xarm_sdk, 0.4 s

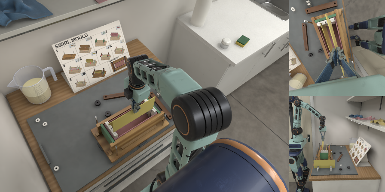R 386 -92 246, 0 0 -100, -100 0 0, 2. Base. Camera -1 222 1052, 42 -39 -82, -60 -80 8
arm.set_servo_cartesian([385.7, -91.9, 246.3, -179.8, -0.1, -89.7])
arm.set_gripper_position(11)
base.move(0.0, 0.0, 0.0)

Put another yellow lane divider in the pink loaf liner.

arm.set_servo_cartesian([388.1, -93.6, 238.7, -180.3, -0.1, -89.7])
arm.set_gripper_position(0)
base.move(-0.1, -0.1, 0.0)
